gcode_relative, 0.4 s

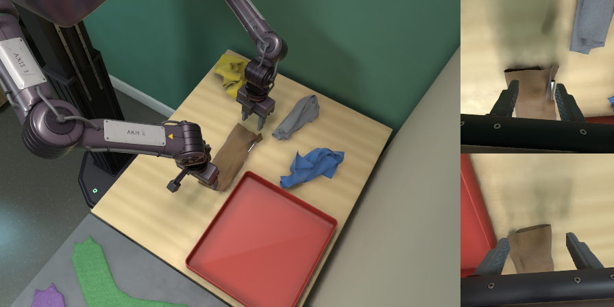R 476 -110 882, 0 14 -99, -100 0 0, 80. L 499 144 875, 3 -10 -99, 99 -14 5, 51. Base. Camera 799 -510 1957, -24 42 -88, 85 53 2

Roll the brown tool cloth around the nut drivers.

T2 G91 G1 X21.1 Y-4.2 Z-16.9 A3.3 B-3.6 C-11.3 S31.9
